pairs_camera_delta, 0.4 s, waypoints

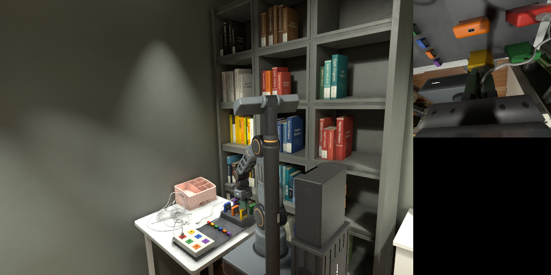R 214 386 1324, 12 99 11, 75 -16 64, 10. Base. Camera 762, -6 -98 -18

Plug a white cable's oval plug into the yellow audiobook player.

position x=+0 y=+4 z=+1 grip=-9 | base forward=+0 left=+0 turn_left=+0.0
